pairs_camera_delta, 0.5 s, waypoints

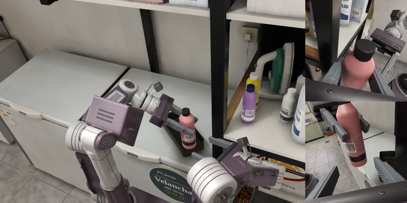R 181 164 1072, -60 -17 78, 72 -54 44, 80. L 138 86 1078, 88 46 6, -31 67 -68, 50. Camera 2102, -14 -73 -67

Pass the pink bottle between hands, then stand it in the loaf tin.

R: position x=+5 y=+5 z=-3 rotation rx=-0.4 ry=+0.1 rz=+0.1 | L: position x=-29 y=-11 z=+113 rotation rx=-1.2 ry=-6.3 rz=-5.8 grip=-10
